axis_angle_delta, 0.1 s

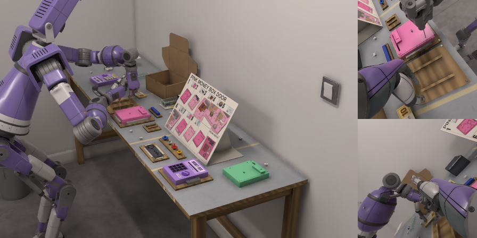R 448 10 163, 30 95 7, 95 -31 10, 0, tips 66 95 80, 23 44 59, 5 42 50, -12 41 47. L 531 81 68, -5 57 -82, -8 82 57, 18, tips 15 -24 124, 15 -70 125, 7 -43 74, -10 -40 66. Base. Camera -324 -2287 1122, 40 81 -44, 90 -44 0

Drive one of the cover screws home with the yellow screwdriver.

right position: 0.2 0.0 -0.4; rotation: -0.22 0.11 -0.97 2.1; thumb: -0.1 0.1 0.0; index: 0.0 0.4 -0.3; middle: 0.0 0.4 0.2; ring: 0.0 0.3 -0.1
left position: 0.0 0.0 0.0; gripper: 1.8; thumb: 0.0 0.0 0.0; index: 0.0 0.1 0.0; middle: 0.0 0.0 0.0; ring: 0.0 0.0 -0.1
base: 0.0 0.0 0.0
